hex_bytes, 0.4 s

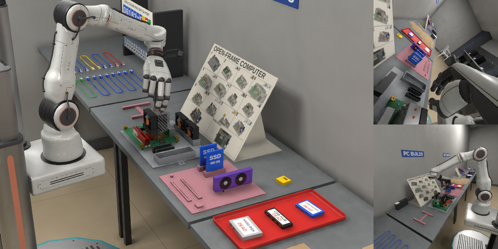R -116 904 2115, -17 96 -23, 27 -18 -95, 19, tips 22 48 175, 33 88 177, 9 88 176, -14 57 92, -30 56 83. Base. Camera 1888, 0 42 91, 100 0 0

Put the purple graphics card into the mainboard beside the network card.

8859AF84C8138997B1C7E7F47AC81680282E80D8008328138067FA8157FD7FA816800800800
